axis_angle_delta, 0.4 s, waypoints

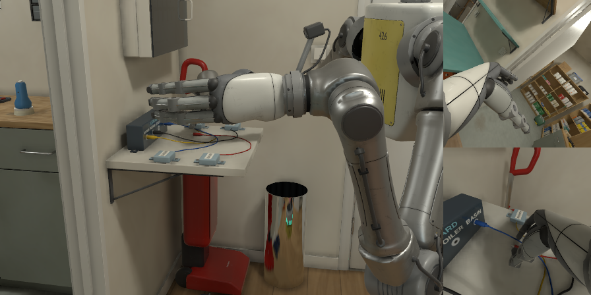R 536 -693 40, 36 -10 -93, -28 -96 0, 12, tips 16 31 122, 18 70 123, 7 47 80, -11 44 71. L 547 323 365, 70 -70 -10, -71 -71 2, 104, tips 9 10 133, 25 -112 135, 6 -113 135, -11 -113 131. Base. Camera 542 1024 489, -6 -95 -30, -100 7 -1

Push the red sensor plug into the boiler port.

right position: 2.7 -0.4 -2.0; rotation: -0.59 -0.80 -0.10 0.2; gripper: 1.2; thumb: 0.0 -0.1 0.0; index: 0.0 0.0 0.0; middle: 0.0 0.0 -0.1; ring: 0.0 0.0 0.0
left position: 0.0 0.0 0.0; rotation: -0.54 -0.80 -0.25 0.1
base: 0.0 0.0 0.0
